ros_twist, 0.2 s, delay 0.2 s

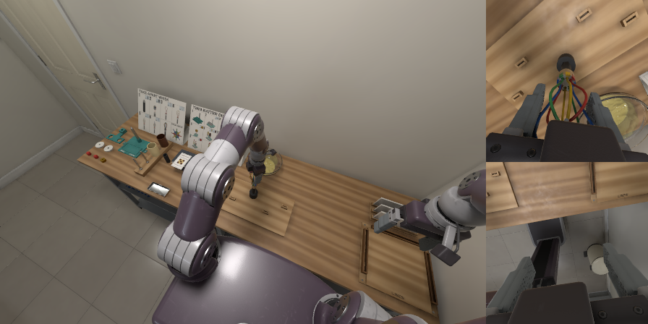R 303 -281 491, 0 0 -100, 0 -100 0, 94. L 495 181 215, -1 3 -100, 72 70 1, 58. Base. Head 24 52. Camera 11 30 978, 56 25 -79, 41 -91 0

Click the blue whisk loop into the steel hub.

right_twist: {linear: {x: 0.000, y: 0.000, z: 0.000}, angular: {x: 0.00, y: 0.00, z: 0.00}}
right_gripper: {position: 0.094}
left_twist: {linear: {x: 0.000, y: 0.002, z: -0.020}, angular: {x: 0.00, y: 0.00, z: 0.00}}
left_gripper: {position: 0.048}
cmd_vel: {linear: {x: 0.000, y: 0.000}, angular: {z: 0.00}}
head: {pan: 0.00, tilt: 0.00}
